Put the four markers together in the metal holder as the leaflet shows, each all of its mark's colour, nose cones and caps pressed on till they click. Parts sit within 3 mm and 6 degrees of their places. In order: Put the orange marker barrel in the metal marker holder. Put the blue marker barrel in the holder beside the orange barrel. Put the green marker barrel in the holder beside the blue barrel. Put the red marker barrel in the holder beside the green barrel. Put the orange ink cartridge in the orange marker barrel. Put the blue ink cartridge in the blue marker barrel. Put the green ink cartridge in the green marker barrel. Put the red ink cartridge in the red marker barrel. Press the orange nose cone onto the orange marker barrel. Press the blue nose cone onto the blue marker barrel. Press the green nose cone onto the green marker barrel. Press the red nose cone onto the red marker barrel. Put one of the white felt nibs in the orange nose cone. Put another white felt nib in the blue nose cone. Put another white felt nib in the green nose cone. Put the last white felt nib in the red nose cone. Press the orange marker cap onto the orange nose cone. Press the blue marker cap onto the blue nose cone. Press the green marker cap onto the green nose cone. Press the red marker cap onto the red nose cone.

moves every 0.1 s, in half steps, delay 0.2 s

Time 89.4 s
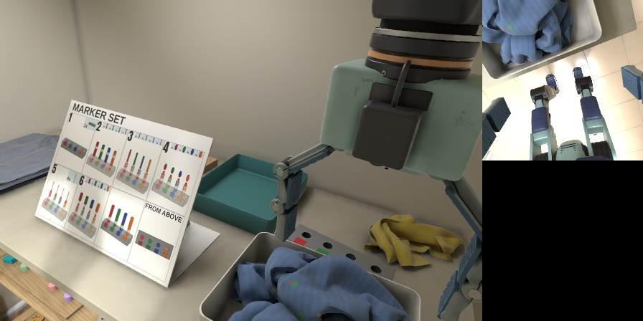C526 R531552305501600500582499443138e473441253

hold
B500501500
B501503501
B502507501
B504511502
B505514503
B506517503
B507521503
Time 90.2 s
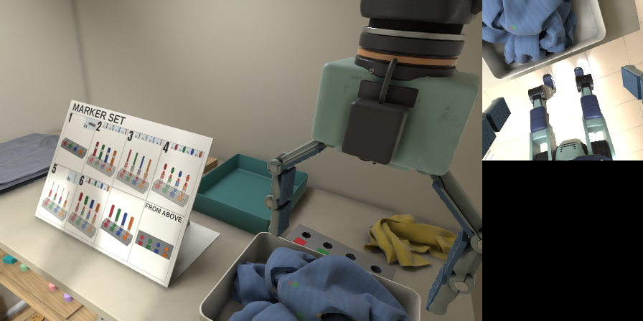C526 R529552308501600500582499443138e470441257

B508524504
B508526505
B509528505
B510531506
B511533506
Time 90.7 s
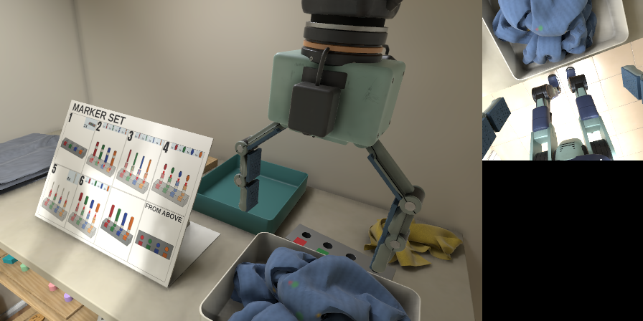C526 R520552320501600500583499444138e461441268

B511534506
B511535506
B512537507
B513538507
B513539507
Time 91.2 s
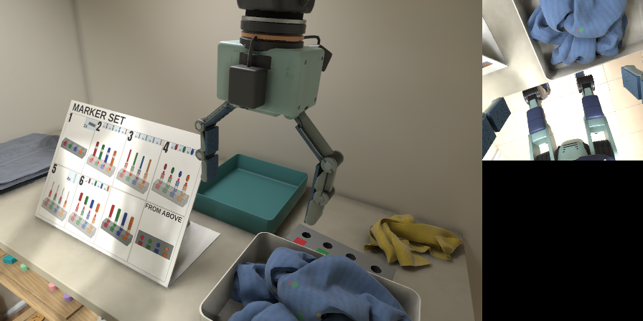C526 R506552337501600500584499446138e448441284

B512538507
B512538507
B513539507
B513538507
B512536507
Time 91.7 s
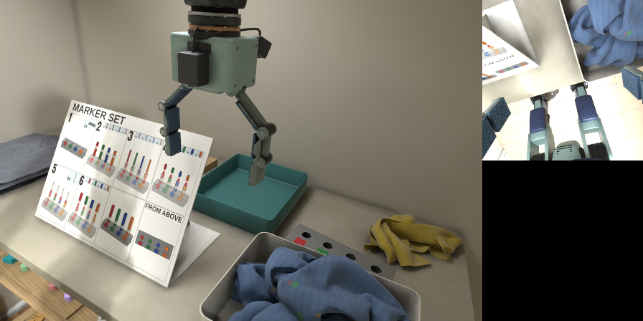C526 R491552354501600500586499448138e436441299

B511534506
B510533506
B510531506
B510530505
B509527505
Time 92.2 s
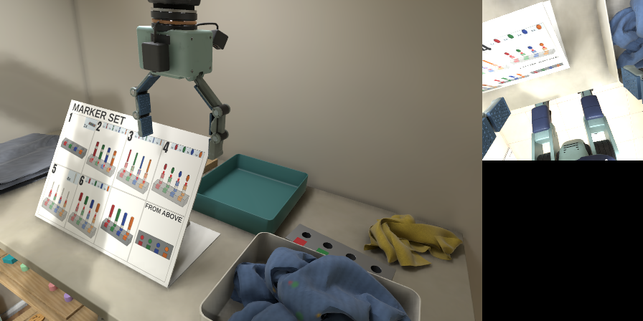C526 R475552373501600500587499451138e420441317

B508524504
B507521504
B506518503
B505515503
B503511502
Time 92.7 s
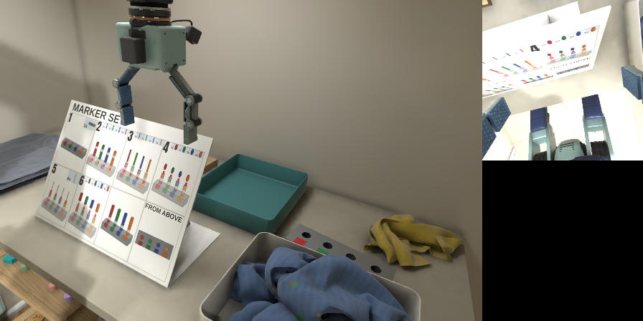C526 R465552384501600500588499452138e412441326

B502508502
B502505501
hold
hold
hold
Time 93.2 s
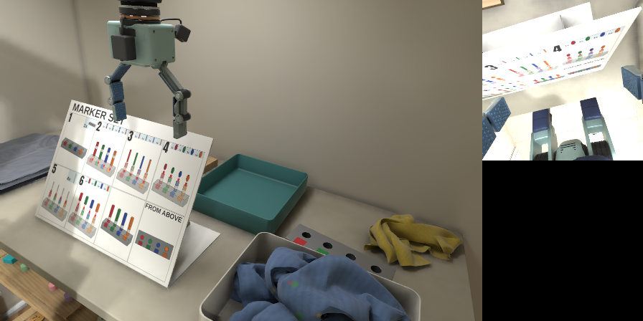C526 R460552389501600500588499453138e407441331

hold
hold
R495480505500500500460
R489460510500500500460
R482444525502500500460
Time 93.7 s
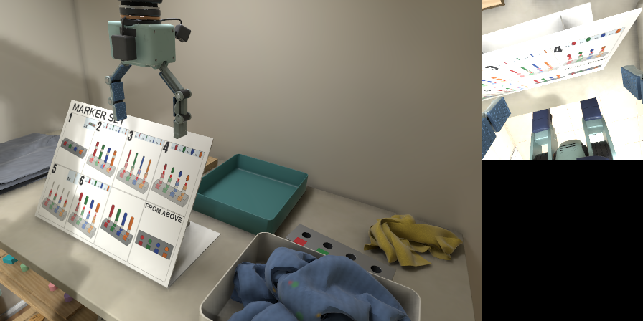C526 R460551389501600500588499453136e407440330

R477438544504498499460
R473442567506496497460
R471454584508496497460
R471472594510496496460
R474484600512496496469
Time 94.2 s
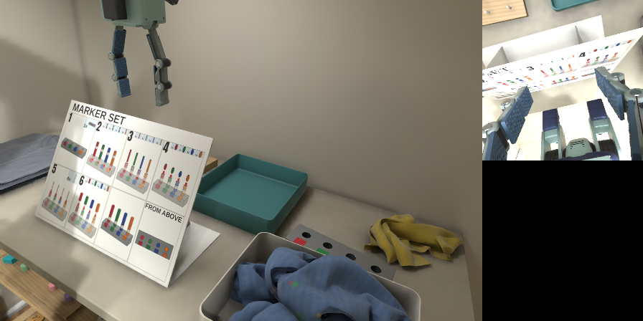C526 R453536403503600505589500454071e405440329

R474496602512496496500
R476506601512496496500
R477514603512496496500
R479520603512496496500
R480524601512496496500
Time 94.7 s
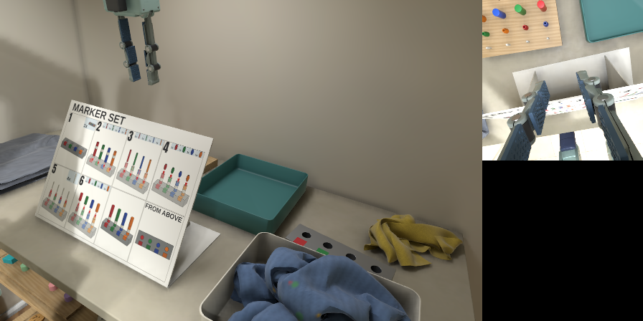C526 R446535431506599514591500458040e407444344

R482530600512496496500
R484534598512496496500
R484538598512496496500
R484540596513496496500
R486544596513496496500
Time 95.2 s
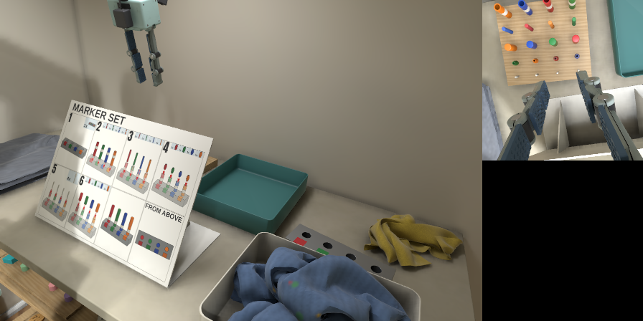C526 R442542456509597522592501461040e409450358

R487548593511496494500
R487550591511496494500
R487554589513496496500
R488556587513496496500
R490560587512496496500
